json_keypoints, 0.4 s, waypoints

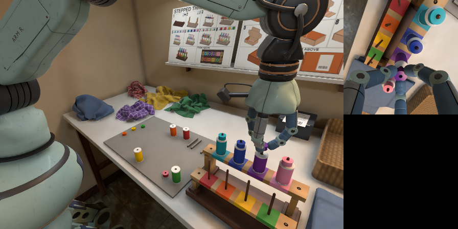R 332 -538 984, 1 -1 -100, 100 1 1, 15, tips 0 -15 146, 13 7 146, -14 8 146. Base. Camera -17 -615 1228, 62 64 -46, 69 -72 -8
{"arm": {"points": [331.3, -536.9, 1103.8, 315.0, -538.0, 983.6, 349.8, -537.7, 984.0], "thumb": [0.0, -15.1, 145.8], "index": [13.1, 6.9, 146.3], "middle": [-14.4, 7.8, 146.3]}, "base": [0.0, 0.0, 0.000]}

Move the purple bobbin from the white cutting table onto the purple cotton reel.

{"arm": {"points": [331.6, -537.2, 1090.5, 322.6, -538.2, 970.4, 342.7, -538.1, 970.6], "thumb": [0.0, -7.8, 142.2], "index": [2.7, 0.9, 140.3], "middle": [-2.7, 2.6, 140.5]}, "base": [-0.1, -0.1, 0.000]}
